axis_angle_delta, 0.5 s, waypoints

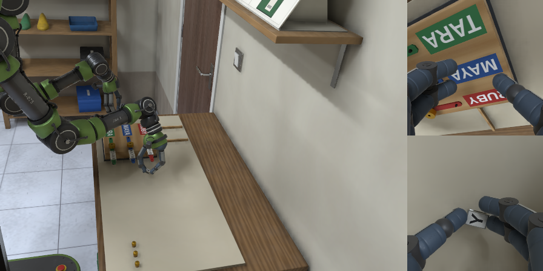R 527 -36 70, -24 -24 -94, -89 44 11, 15, tips 0 -17 146, 12 12 146, -12 18 147. L 435 330 139, 16 -18 -97, 50 86 -8, 35, tips 0 26 146, 12 -26 147, -12 -25 146. Base. Camera 320 -1244 957, 28 82 -51, 96 -27 10

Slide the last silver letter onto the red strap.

right position: 2.8 4.8 0.4; rotation: 0.01 -0.01 1.00 44.8; gripper: 0.0; thumb: 0.0 0.3 -0.1; index: 0.0 0.0 0.0; middle: 0.0 -0.6 -0.2
left position: 0.1 0.0 0.0; gripper: 3.5; thumb: 0.0 0.0 0.0; index: 0.0 0.0 0.0; middle: 0.0 0.0 0.0
